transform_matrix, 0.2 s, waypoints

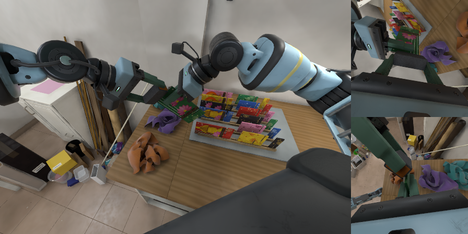R 509 -117 234, 27 62 -74, 91 -41 0, 3. L 520 -73 267, 13 -79 -60, 27 61 -74, 74. Base. Camera 190 -27 507, 64 -23 -73, -34 -94 0
right matrix: 0.300 0.914 0.273 0.509 0.676 -0.406 0.615 -0.117 0.673 0.000 -0.740 0.234; gripper: 0.003
left matrix: -0.953 0.274 0.129 0.520 0.070 0.612 -0.787 -0.073 -0.295 -0.741 -0.603 0.267; gripper: 0.074
base: 0.000 0.000 0.000

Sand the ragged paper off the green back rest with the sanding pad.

right matrix: 0.306 0.913 0.270 0.509 0.675 -0.408 0.614 -0.116 0.671 -0.006 -0.741 0.232; gripper: 0.000
left matrix: -0.953 0.273 0.133 0.509 0.066 0.615 -0.786 -0.101 -0.296 -0.740 -0.604 0.296; gripper: 0.064
